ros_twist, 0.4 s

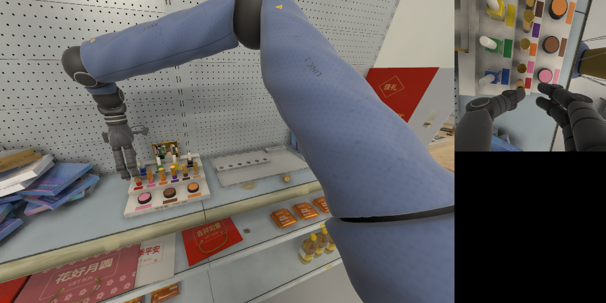R 689 160 122, -11 -1 -99, -99 -10 11, 21, tips 0 -21 175, 15 23 178, -15 22 178. Base. Head -18 28. Camera 142 -30 451, 84 -27 -47, -31 -95 0

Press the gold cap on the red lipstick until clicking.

twist: {linear: {x: 0.000, y: -0.001, z: -0.014}, angular: {x: 0.00, y: 0.00, z: 0.00}}
gripper: {position: 0.026}
thumb: {thumb_x: 0.000, thumb_y: -0.008, thumb_z: 0.004}
index: {index_x: 0.000, index_y: 0.000, index_z: 0.000}
middle: {middle_x: 0.000, middle_y: 0.000, middle_z: 0.000}
cmd_vel: {linear: {x: 0.000, y: 0.000}, angular: {z: 0.000}}
head: {pan: 0.00, tilt: 0.00}
